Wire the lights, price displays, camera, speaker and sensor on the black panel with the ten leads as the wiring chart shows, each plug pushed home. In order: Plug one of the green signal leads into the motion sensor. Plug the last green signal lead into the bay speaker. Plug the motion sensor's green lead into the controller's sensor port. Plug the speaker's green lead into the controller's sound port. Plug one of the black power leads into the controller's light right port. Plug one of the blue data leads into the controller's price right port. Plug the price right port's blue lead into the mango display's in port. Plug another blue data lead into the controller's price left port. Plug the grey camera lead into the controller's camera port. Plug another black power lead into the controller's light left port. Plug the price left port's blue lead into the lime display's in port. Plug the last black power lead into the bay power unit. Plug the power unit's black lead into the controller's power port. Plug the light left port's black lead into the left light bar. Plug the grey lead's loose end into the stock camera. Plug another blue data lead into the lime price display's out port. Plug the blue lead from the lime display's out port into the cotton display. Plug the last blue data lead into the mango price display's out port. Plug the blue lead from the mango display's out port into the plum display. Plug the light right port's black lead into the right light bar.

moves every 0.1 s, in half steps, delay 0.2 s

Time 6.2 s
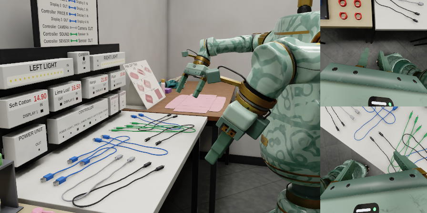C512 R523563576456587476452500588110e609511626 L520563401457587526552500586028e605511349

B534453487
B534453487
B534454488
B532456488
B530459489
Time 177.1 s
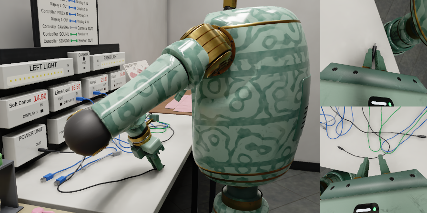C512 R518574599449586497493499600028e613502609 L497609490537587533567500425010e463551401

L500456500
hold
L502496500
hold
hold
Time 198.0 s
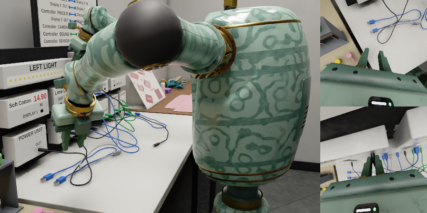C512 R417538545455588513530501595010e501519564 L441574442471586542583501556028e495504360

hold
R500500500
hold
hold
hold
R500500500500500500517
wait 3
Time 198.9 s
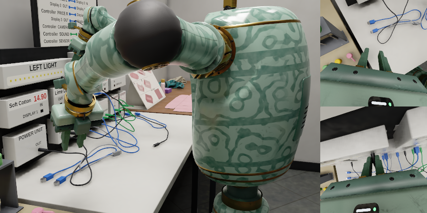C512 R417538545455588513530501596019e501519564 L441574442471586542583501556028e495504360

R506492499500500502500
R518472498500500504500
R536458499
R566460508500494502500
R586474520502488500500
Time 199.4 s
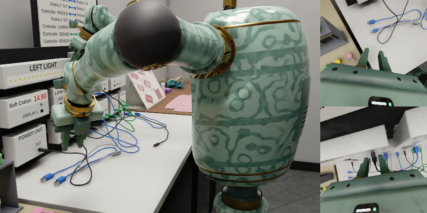C512 R418536544454588513530501595027e502519565 L441574442471586542583501556028e495504360

R597500537502486500500
R598524545500486498500
R596538551500486498500
R591544553500488498500
R589548553500488496500e578548570
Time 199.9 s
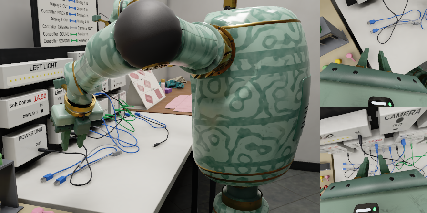C512 R440532551450586510520501598027e512524584 L441574442471586542583501556028e495504360

R587550555500488496500
R585552554500490498500
R585554556500490498500e602554546
R585554556500490498500e607554536
R583554558500490498500e616552529
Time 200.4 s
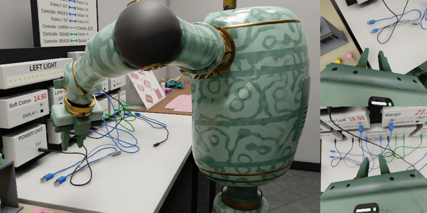C512 R463544564449586504510501600027e534537602 L441574442471586542583501556028e495504360

R585556558500490498500e624546522
R585556558502492498500e633536515
R585554558502492500500e638526505
R585554558500492500500e645518496
R587552558500492498500e642510483
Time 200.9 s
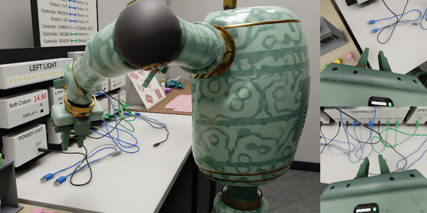C512 R485558579449586500501500600027e565550609 L441574442471586542583501556028e495504360

R587550556502494498500e634510469
R581544552502496498500e613518454
R574540547e589528446
R564532540e567528446
R549524529e544522458
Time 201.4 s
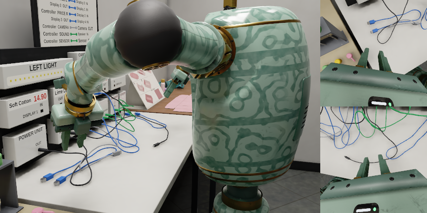C512 R507570593448586497493500600027e600555603 L441574442471586542583501556028e495504360

R527512517
hold
hold
hold
B500499500
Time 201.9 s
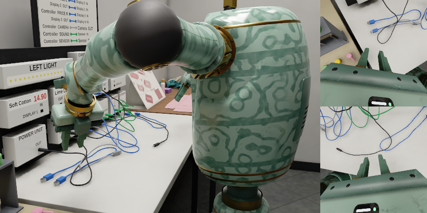C512 R518575599448586496493500600027e611559594 L441574442471586542583501556028e495504360

B500495502
B500487505
B500479507
B499471509
B499464512
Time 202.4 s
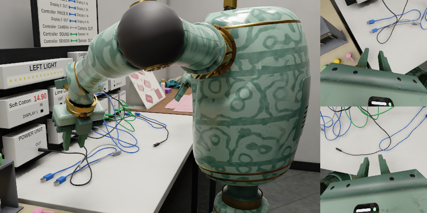C512 R518575601449586497493500600027e611559596 L442574443471586542583501556028e496504362

B499457514
B499453515
B499448517
B500446518
B500445518
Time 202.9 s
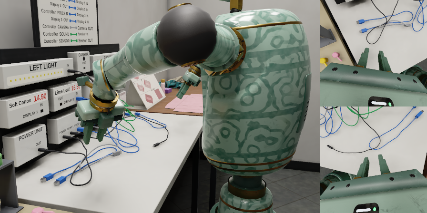C512 R522575617449586494488500599027e615559616 L453574455469586540580501560028e511504377

B499444519
B499445518
B499449517
B500452516
B500458514
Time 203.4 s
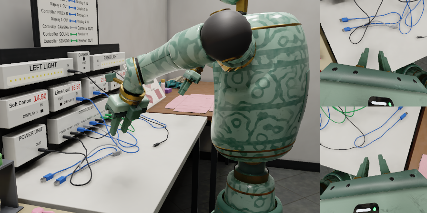C512 R525575640450586491482500598027e618559646 L468574474466586538576501565028e530504400

B499464512
B499470510
B499478507
B500487504
hold
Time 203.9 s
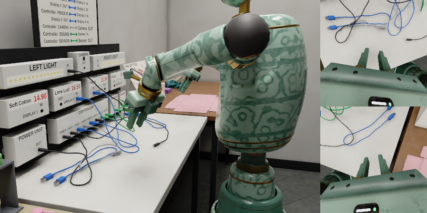C512 R527575657450586488477500597027e619559667 L478573489464586536572501569028e544504417

hold
hold
hold
hold
hold
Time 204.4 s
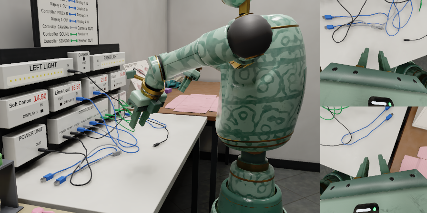C512 R527575659450586488476500597027e619559670 L479574491464586536572501570028e546504420

L498500502500502500492
L489506513502512500500
L480512524502522502500
L473514530502530502500
L471512529504536502500
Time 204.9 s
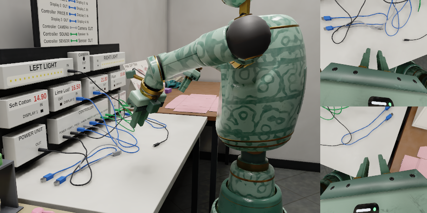C512 R527575660450586488476500597027e619559670 L478574492466586538574500567020e544505420

L473510528504538502500
L475508528504538502500
L475508526504536502500
L475508526504536502500
L476506524504538500500
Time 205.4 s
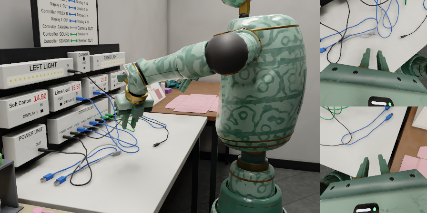C512 R527575660450586488476500597027e619559670 L471578500478584549592500540020e533514423

L478506524504538500500
L478508522504538500500
L480510522504536500500
L480510520504536500500
L480510520504538500500
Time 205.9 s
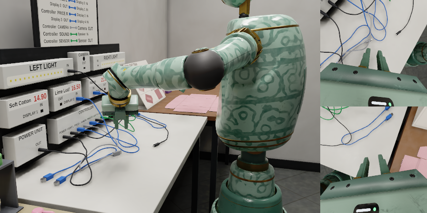C512 R527575660450586488476500597027e619559670 L465580506497583556600500507020e522523429

L480512520504538500500
L480514520504536500500
L482514518504536500500
L484516519504536500500
L482518518502536500500e455514556
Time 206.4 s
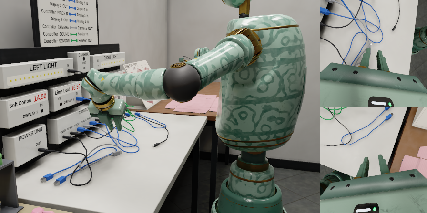C512 R527575660450586488476500597027e619559670 L459583512517580557596500472020e510532440

L484522517502536498500e454512560
L484526517502538498500
L488532517502536498500
L491540515502532498500
L493548511502528500500
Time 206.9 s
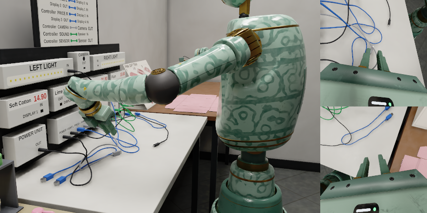C512 R527575660450586488476500597027e619559670 L455589517537578551581500441020e499537455

L499552506500518500500
L506550503
L504532498
hold
L500500500
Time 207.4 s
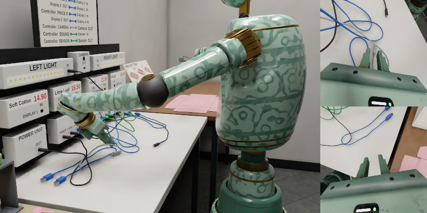C512 R527575660450586488476500597027e619559670 L455602519548576543567499426020e494543470

hold
hold
hold
L502502500
L506504501500498500500
L508506501
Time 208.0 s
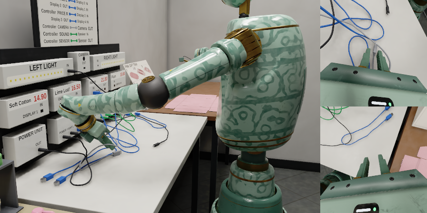C512 R527575660450586488476500597027e619559670 L455603519548577543567499426020e494543469

L508506501
L510506503502498500500
L510508503
L508508501
L508506501
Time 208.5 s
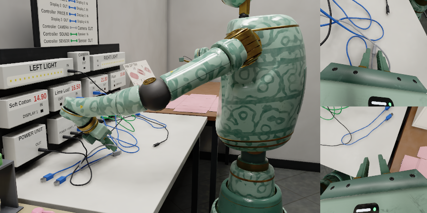C512 R527575660450586488476500597027e619559670 L456605520547577544568500427020e495544468

L506508503500498502500
L504510502
L502510500500500500500
L500510500
L500508500
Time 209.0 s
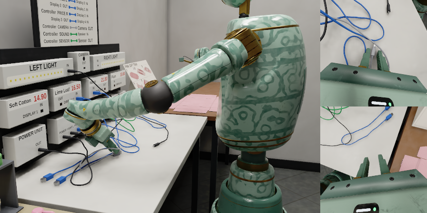C512 R527575660450586488476500597027e619559670 L458607520546577544569500428020e497546466

hold
hold
L500498500500500500480
hold
hold
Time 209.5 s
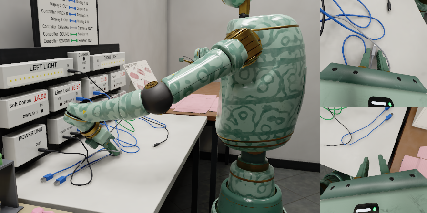C512 R527575660450586488476500597027e619559670 L458609520546577544569500427020e497546467

hold
hold
L502494500
L502490500
L500488498
L500488498
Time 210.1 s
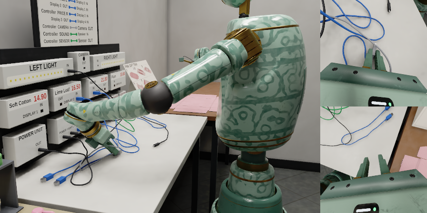C512 R527575660450586488476500597027e619559670 L458608520546577544569500428009e497546467

L502486500
L502486500
L500488500
L500488500
L502488500
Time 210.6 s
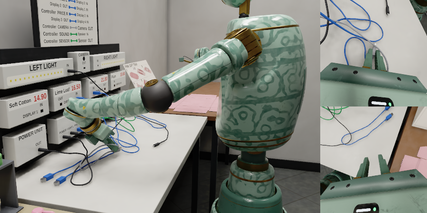C512 R527575660450586488476500597027e619559670 L458605520546577544569500428009e497545466

L502488500
L500488498
L500488498
L500486500
L502486502
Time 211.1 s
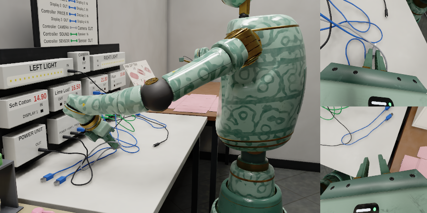C512 R527575660450586488476500597027e619559670 L458602520546577544569500428009e496544465

L502488500
L502488500
L500488500
hold
hold
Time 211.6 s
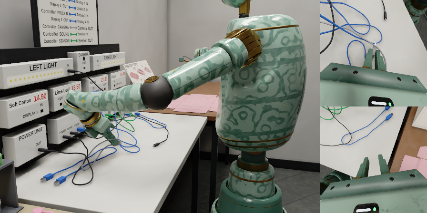C512 R527575660450586488476500597027e619559670 L458598520546577544569500428009e496542463

L491498489
L482496480
L476486478
L474474477500498502500
L475448488503492506500
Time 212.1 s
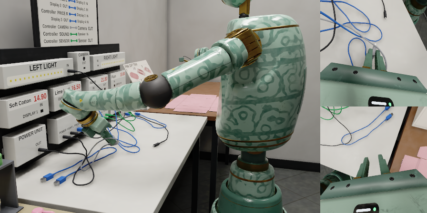C512 R527575660450586488476500597027e619559670 L456598518547576545569500428009e496541464

L478422502507482513500e510464457
L481410510506476521500
L483410514506474525500
L486420519506474527500
L488428521503472528500
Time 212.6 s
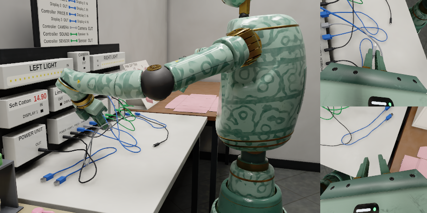C512 R527575660450586488476500597027e619559670 L449580517530580552578511438009e497534457

L490436521501472528500
L492442521499472528500
L496450524500472526500
L496454526498470526500
L496460524498470526500
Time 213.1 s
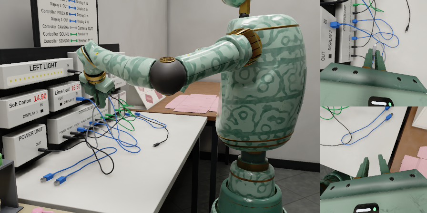C512 R527575660450586488476500597027e619559670 L446563523495582557585533459009e503528446

L496462524498470526500
L498466526498470524500
L497468528496470524500
L497470530496468524500
L497474528498468524500
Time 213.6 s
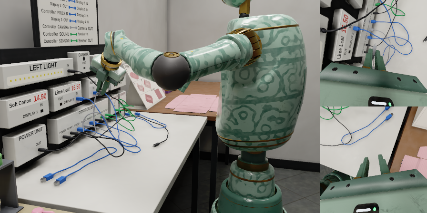C512 R527575660450586488476500597027e619559670 L444552529461578549583552482009e505525443

L497476528498468524500
L497476530498468524500
L497476532498468524500
L497480532498468524500
L495480532498468526500
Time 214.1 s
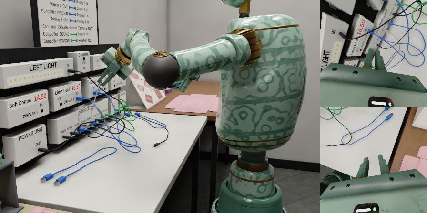C512 R527575660450586488476500597027e619559670 L444546537433568532572569504009e499525450

L495480534496468526500
L495484534496470526500
L493484535496470526500
L493486535494470526500
L492488537492470525500
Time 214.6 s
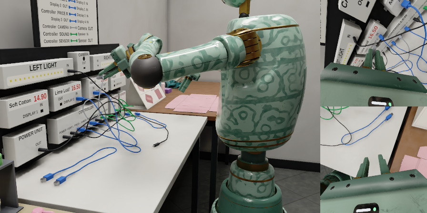C512 R527575660450586488476500597027e619559670 L442540547412548505548585520009e488529473

L490490537490470525500
L488490537488470525500
L486492539486472525500
L484494539484474523500
L482496538480472520500
